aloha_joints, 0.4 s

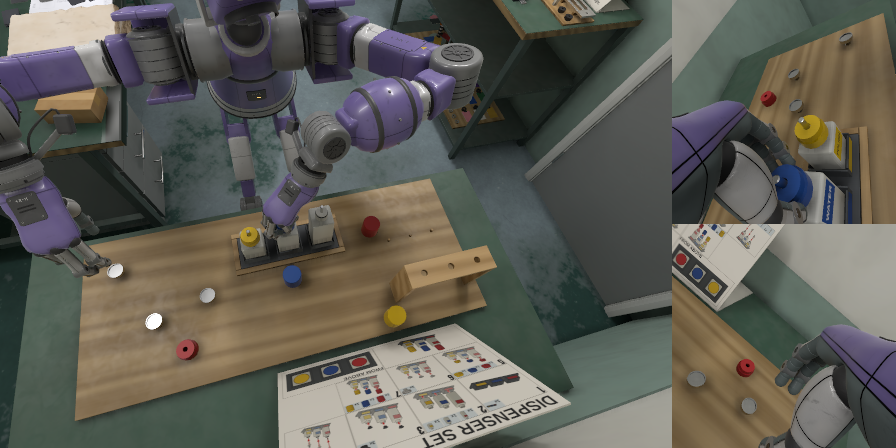R joints 148 78 -87 113 90 -80 27, 486 -317 239, 0 0 -100, 99 17 0, 51, tips 14 14 124, 24 79 125, 7 80 125, -10 40 66. L joints 139 39 -97 118 88 -54 26, 464 -1 140, 0 1 -100, -55 84 1, 33, tips 16 -22 124, 24 -71 125, 6 -70 126, -10 -40 58. Torso joints 346. Base. Camera 767 -14 766, -39 17 -90, 26 96 7
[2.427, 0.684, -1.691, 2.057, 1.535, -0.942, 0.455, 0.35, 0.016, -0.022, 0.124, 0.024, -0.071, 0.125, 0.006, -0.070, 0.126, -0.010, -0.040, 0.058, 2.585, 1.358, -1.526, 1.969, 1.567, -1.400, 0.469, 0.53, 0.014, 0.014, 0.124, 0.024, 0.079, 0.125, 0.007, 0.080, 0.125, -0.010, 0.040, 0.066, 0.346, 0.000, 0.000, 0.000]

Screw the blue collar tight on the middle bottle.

[2.197, 0.588, -1.457, 1.710, 2.045, -1.208, -0.700, 0.19, 0.017, -0.051, 0.115, 0.022, -0.055, 0.121, 0.006, -0.055, 0.120, -0.010, -0.041, 0.057, 2.583, 1.358, -1.527, 1.969, 1.566, -1.399, 0.468, 0.53, 0.014, 0.013, 0.124, 0.024, 0.080, 0.125, 0.007, 0.080, 0.125, -0.010, 0.040, 0.065, 0.347, 0.000, 0.000, 0.000]
